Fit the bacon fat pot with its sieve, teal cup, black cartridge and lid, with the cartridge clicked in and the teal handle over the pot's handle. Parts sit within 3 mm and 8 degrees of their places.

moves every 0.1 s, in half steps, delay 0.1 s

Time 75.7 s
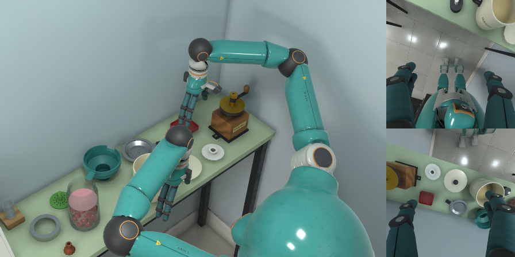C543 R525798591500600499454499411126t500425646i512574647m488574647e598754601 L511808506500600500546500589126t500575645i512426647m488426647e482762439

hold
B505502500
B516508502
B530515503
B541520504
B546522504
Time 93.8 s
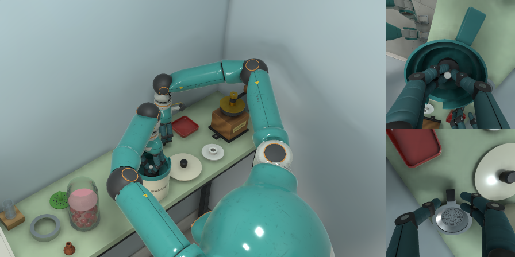C543 R499849611500600500539500408037t500472645i512527647m488527647e571771609 L490837561503600502411502546002t500508646i512490647m488488646e478774487

L502510501t500491496i500507497
Li500508497m500507498
hold
hold
R496520499t500504500i500495500m500495500 L505498498t500495498i500504499m500503499
R494540498 L508496496t500499500i500500501m500499500
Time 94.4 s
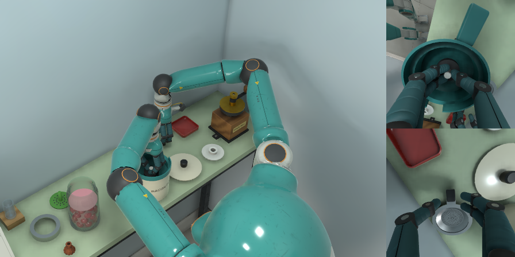C543 R499849611500600500539500408037t500472645i512527647m488527647e571771609 L490838561503600502411502546002t500508646i512490647m488488646e478775487

R497544497t500504500i500495500m500495500 L505496498t500501500i500498500m500498500
R501534498t500504500i500495500m500495500 Lt500503500i500497500m500497500
R502520501t500504500i500495500m500495500 Lt500504500i500496499m500496500
Rt500504500i500495500m500495500 Lt500509499i500493499m500493500
R500500500t500504501i500495500m500495500 Lt500508499m500496500
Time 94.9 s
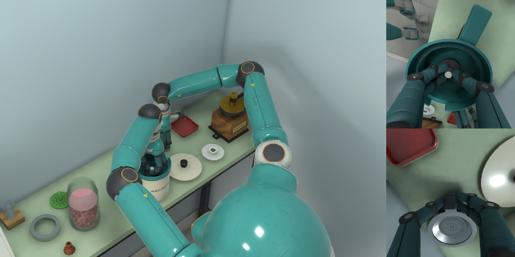C543 R498858611500600500539500408023t500479645i512519647m488519647e569775609 L491838561503600502412502547010t500512647i512487647m488484647e478774487

Rt500504501i500494500m500495500 L500502500t500505499i500497500m500500499
Rt500501500i500499500m500499500 L500508500t500501500m500502500
Rt500511496i500491497m500492497 L500514500i500501500
Rt500522489i500484492m500484493 L500520500
Rt500529484i500477489m500478489 L502526501t500499500m500501500
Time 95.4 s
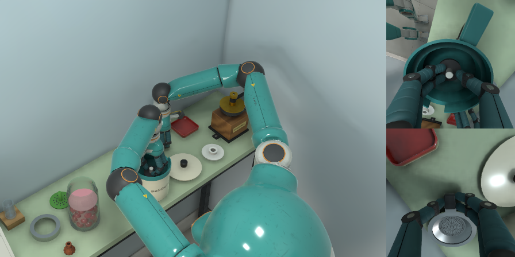C543 R498858611500600500539500408018t500481646i512516647m488516647e569774609 L491839561503600502411501546019t500519646i512483646m488483646e478775487

Rm500478490 L500532500
Ri500477489m500478490 L500536500t500498499m500500501
Rt500527486 L500536500t500497499i500499501m500499501
Lt500493498i500502500m500502500
Lt500490497i500506498m500506498
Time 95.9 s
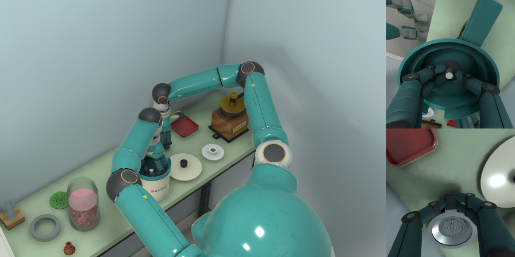C543 R498858611500600500539500408016t500483645i512515646m488516646e569775609 L491841561502600502411501546017t500517645i512483646m488483646e478776487

Lt500488496i500509498m500509497
hold
Lt500494498i500506499m500503499
Lt500498500i500502501m500500501
Lt500500501i500499502m500499501
R500484500 L501510498i500500501m500499500
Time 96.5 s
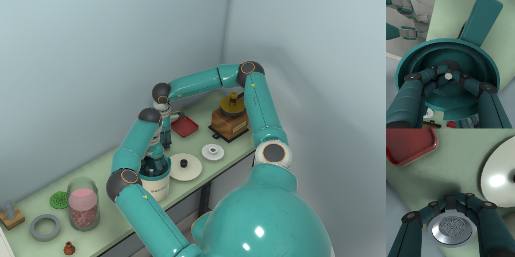C543 R498858611500600500539500408016t500483645i512515646m488516646e569775609 L491842561502600502411501546005t500511643i512488644m488489645e478776487

R503458497 L501502498t500499500i500500499m500500499
R508430490 L501486498t500501500i500498500m500499500
R515406482 L501464498t500503500i500497500m500497500
R522394476 L506438496t500504499i500495500m500496500
R523396472 L512422492t500509501i500490501m500490501
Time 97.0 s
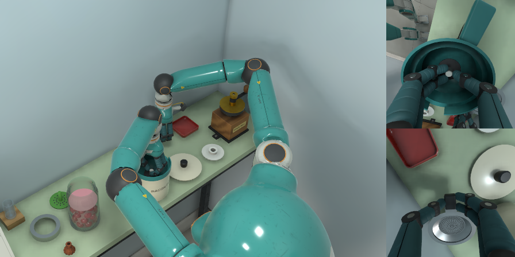C543 R500844609500600501539501408016t500483645i512515646m488516646e574770609 L491838561503600502411502547008t500512643i512487644m488488645e478774487

R519412471499498497500 L524420481t500518502i500483502m500482502
R514432473500494496500 L543434465499500502500t500517502i500485502e499446478
R509458482501494496500 L557450449t500512501i500489501m500488501e494446470
R503482491501496498500e500488496 L565464439497500501500
L569474436t500503500
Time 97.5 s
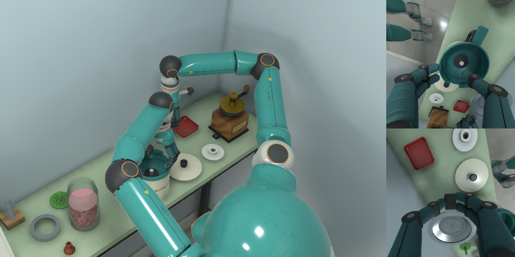C543 R505822602501600501542501409016t500483645i512515646m488516646e579764607 L500819554501600502412500547044t500531645i512470646m488470647e478761481

L569480436
L567482435498500499500
L567480435497500501500
L559482445
L546486457
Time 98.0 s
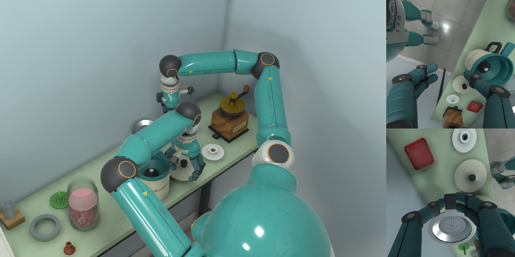C543 R505822602502600501542500409016t500483645i512515646m488516646e579763607 L518813536500600501412499547049t500534645i512468646m488467647e477751474

L529492474
L510496491
L501500498498500499500
L500500500
hold
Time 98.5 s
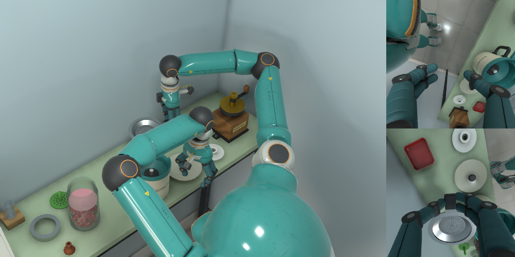C543 R505822602502600501542500409016t500483645i512515646m488516646e579763607 L525811530500600501411500546049t500534645i512468646m488467647e478747472

hold
R503486482498494499500
R504472461499488497500
R506464438501480496500
R510466422502474494500
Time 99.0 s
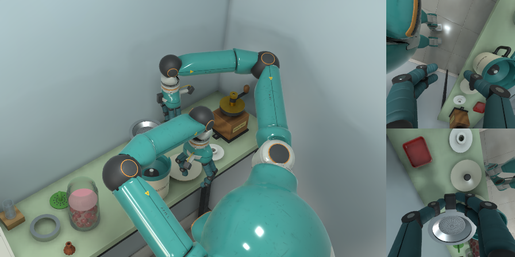C543 R506818596503600501548500412016t500483645i512515646m488516646e578762606 L525811530500600500411500547049t500534645i512468646m488467647e478747472

R510484414501470492500
R510508416501472492500
R506526438500478496500
R504538465499486497500
R502536488e492502499
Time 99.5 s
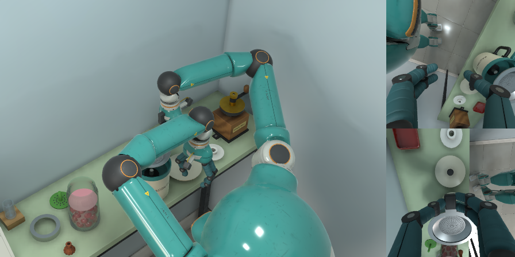C543 R508818576508600504568498426016t500483645i512515646m488516646e572760605 L525811530500600500411500547049t500534645i512468646m488467647e478748472

R501528498
R498520499500500500500
R497516497
R495514496
R495514496497500503500
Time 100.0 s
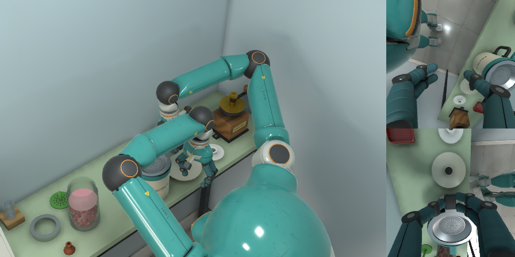C543 R508825575509600504569497427016t500483645i512515646m488516646e570761605 L525811530500600500411500547049t500534645i512468646m488467647e478748472

R497518497493500508500
R500524500490500511500
R504526501490500511500
R503524503492500510500
R501514503
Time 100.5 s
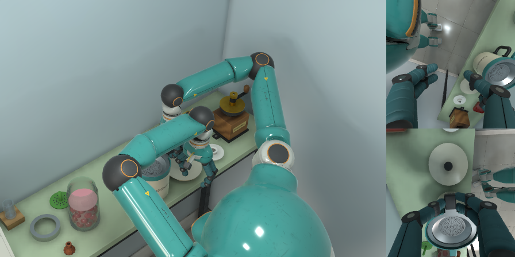C543 R508831575501600497569497427016t500483645i512515646m488516646e574763607 L525811530500600500411500547049t500534645i512468646m488467647e478748472

R502504501497500501500
hold
hold
R500500500t500520491i500482493m500483493
R500498500t500507497i500494498m500494498
Rt500499500i500501500m500501500
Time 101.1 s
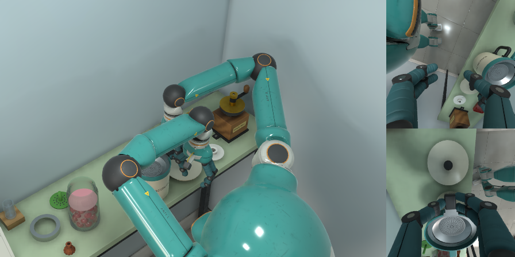C543 R508832575500600496569497427016t500483645i512515646m488516646e576764607 L525811530500600500411500547049t500534645i512468646m488467647e478748472

Rt500498500i500502500m500502500
Rt500497500i500503500m500503500
Rt500497500i500504500m500504500
Rt500494500i500507500m500507500
Rt500496500
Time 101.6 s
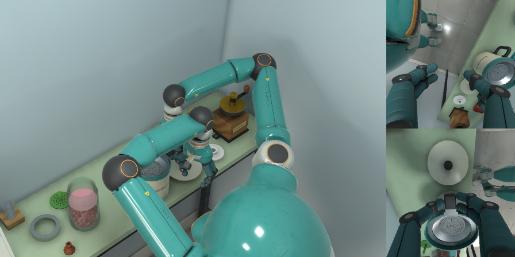C543 R508832575500600496569497427023t500479645i512519647m488519646e576764607 L525811530500600500411500547049t500534645i512468646m488467647e478748472

hold
R502496501t500497501i500503500m500503500
R508478507
R519462518502498501500
R541482539503496499500t500499500
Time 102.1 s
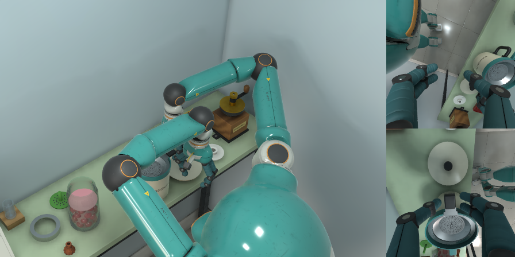C543 R509830576500600496569497427036t500473646i512526647m488526647e578764607 L525811530500600500411500547049t500534645i512468646m488467647e478748472

R558520556504494500500
R547562547504494500500
R524588526504492500500
R507586511
R501564503503496499500e488508504
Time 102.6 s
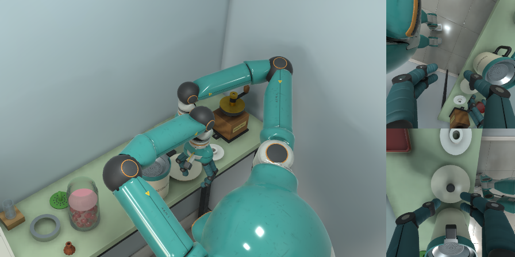C543 R519839586500600499573499431037t500472646i512526647m488526647e590768608 L526811530500600500411500547049t500534645i512468646m488467647e478748472

R500534500
hold
hold
hold
R499520502t500505500i500494500m500495500
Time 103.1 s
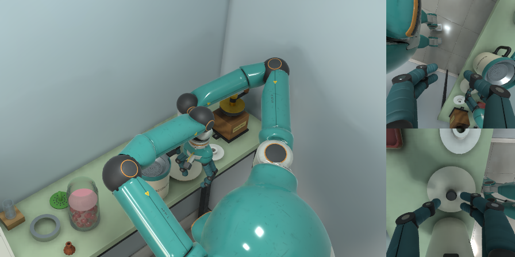C543 R519848587500600500574500432037t500472646i512526647m488526647e588769609 L525811530500600500411500547049t500534645i512468646m488467647e478748472

R499538502
R500542500t500505500m500495500
R500534500t500505500i500494500m500495500
R500518500t500505500i500494500m500495500
Rt500505500i500494500m500495500
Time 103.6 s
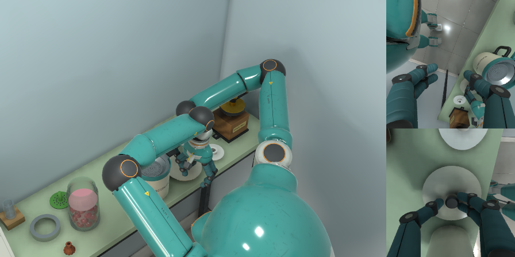C543 R519856587501600500574500432024t500479646i512519647m488520647e585772609 L525811530500600500411500547049t500534645i512468646m488467647e478748472

R500500500t500505500i500500499m500495500
Rt500501499i500498499m500499499
Rt500509496i500492497m500494497
Rt500515494i500486496m500489496
Rt500515494m500489496
Ri500488496
R499496502
R497478509
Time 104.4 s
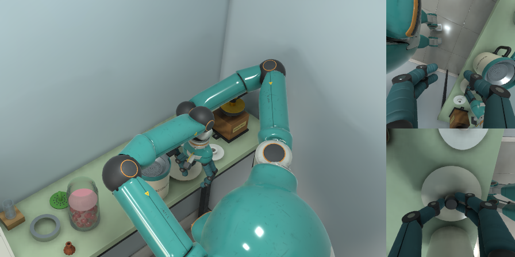C543 R519856587500600500574500432017t500482645i512516647m488516646e585772609 L525811530500600500411500547049t500534645i512468646m488467647e478748472

R492454521
R487436536503502499500
R481422546503500497500t500515493i500487495m500489496
R476414547503500497500t500517492i500485494m500488495
R473412539503500497500t500519491i500484493m500486495e481476493
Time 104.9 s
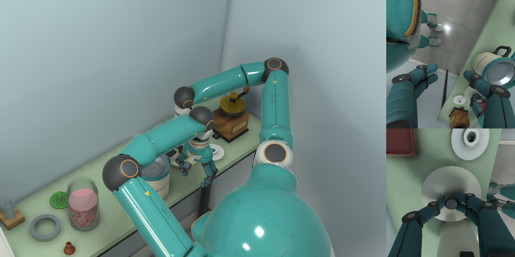C543 R516843594501600501574500432016t500483645i512516647m488516646e587769609 L525811530500600500411500547049t500534645i512468646m488467647e478748472

R469410520504500495500t500520491i500483493
R466414500504500495500
R471436481503500497500
R480458473503500497500
R490480481
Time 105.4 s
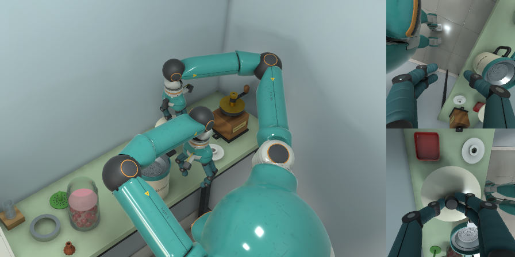C543 R508821598504600504574500432016t500483645i512516647m488516646e580763607 L525811530500600500411500547049t500534645i512468646m488467647e478748472

R496494492
hold
hold
R492492482
R481484459
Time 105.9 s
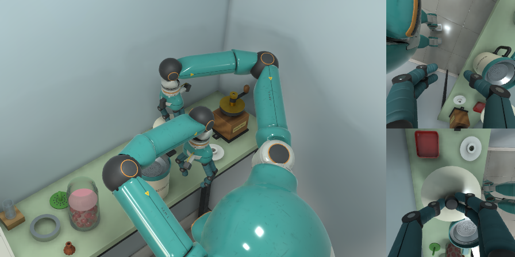C543 R507818595505600505573500432016t500483645i512516647m488516646e578762606 L525811530500600500411500547049t500534645i512468646m488467647e478748472

R472474438501500498500
R466470425501502496500e443474481
R462474418502502494500e431472474
R463482416503500492500e426472468
R463498416503500492500
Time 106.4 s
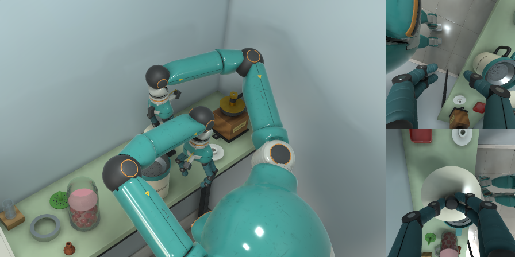C543 R499812576509599506573498432016t500483645i512516647m488516646e564757602 L525811530500600500411500547049t500534645i512468646m488467647e478748472

R465514421503500492500
R474532443
R485540471501500498500
R497536490
R499526497
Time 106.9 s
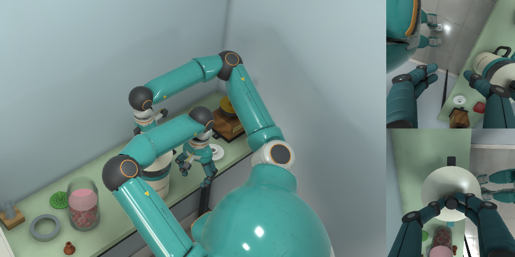C543 R492818561514599509573496432016t500483645i512516647m488516646e548756595 L525811530500600500411500547049t500534645i512468646m488467647e478748472

R498520499
R497516497
R494508493499500502500
R491504490497500503500
R496506494493500506500
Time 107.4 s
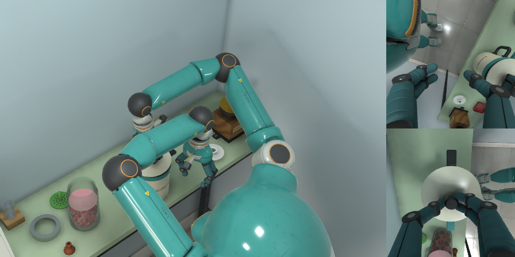C543 R491823560513599508573496432016t500483645i512516647m488516646e546758596 L525811530500600500411500547049t500534645i512468646m488467647e478747472

R500510500490500511500
R503512503487500512500
R504510506490500511500
R503506503493500508500
hold
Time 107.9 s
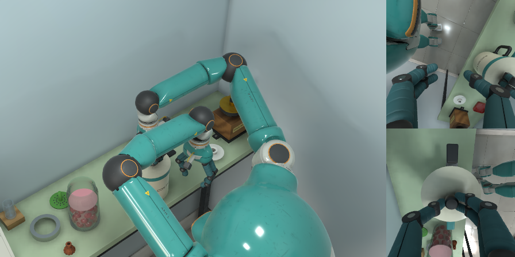C543 R491825560504600499573497432016t500483645i512516647m488516646e552760599 L525811530500600500411500547049t500534645i512468646m488467647e478748472

R500500500500500500500
hold
Rt500515494i500486495m500489496
Rt500505499i500495499m500496499
Rt500499500i500501500m500501500
R498498499t500498500i500502500m500502500
Rt500497500i500503500m500503500
Rt500496500i500504500m500504500
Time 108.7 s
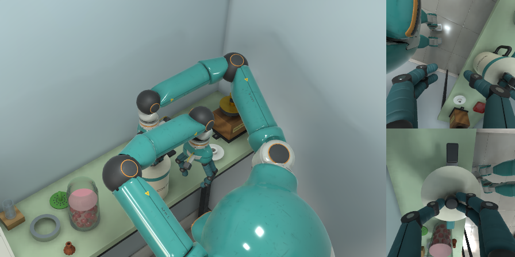C543 R491825560503600499573497432020t500481645i512518647m488518646e553760600 L525811530500600500411500547049t500534645i512468646m488467647e478748472

Rt500493500i500509499m500509500
Rm500507500
Ri500505499
R502496501t500496500i500503500m500504500
R505478504t500489500i500510500m500511500
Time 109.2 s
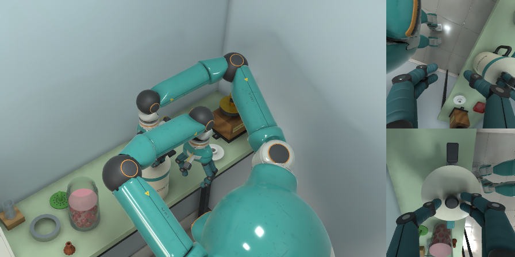C543 R491825560503600499573497432036t500474645i512527646m488526646e553760600 L525811530500600500411500547049t500534645i512468646m488467647e478747472

R514456507t500481500i500518500m500519500
R542448518t500475500i500524500m500524500
R573452527501500503500t500477500i500523500m500523500
R593462526i500516500m500516500e599490520
R597468519501500503500e600494513
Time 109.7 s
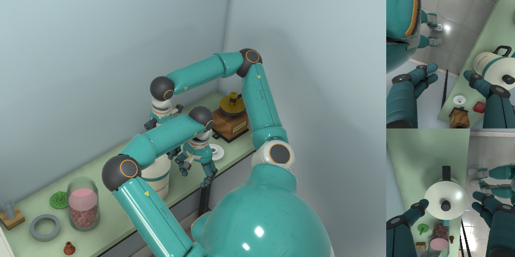C543 R503813565501600499573498432090t500446646i512553647m488553647e564758602 L525811530500600500411500547049t500534645i512468646m488467647e478748472

R598474513
R595480514500500500500
R579486512500500500500t500499500
R558490511
R530496507
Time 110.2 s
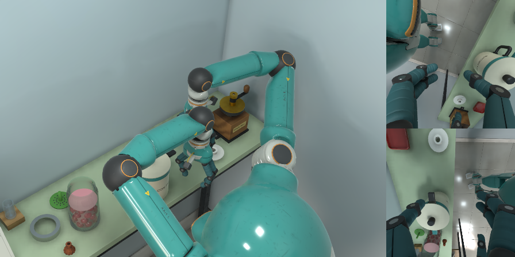C543 R527808569499600500573501432100t500441646i512558647m488558647e590759605 L525811530500600500411500547049t500534645i512468646m488467647e478747472

hold
hold
hold
hold
hold
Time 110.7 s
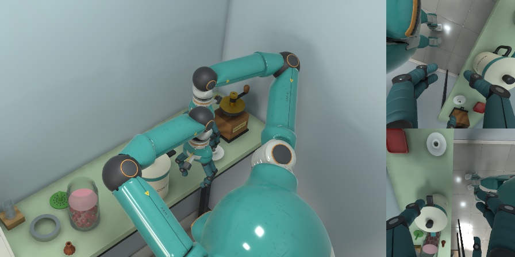C543 R529808569500600500573500432100t500441646i512558647m488558647e594760605 L525811530500600500411500546049t500534645i512468646m488467647e478747472

hold
hold
hold
hold
hold
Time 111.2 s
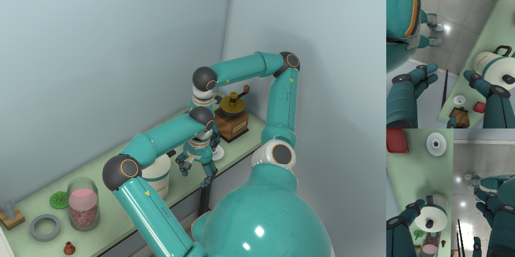C543 R529808569500600500573500432100t500441646i512558647m488558647e594760605 L525811530500600500411500547049t500534645i512468646m488467647e478747472

done
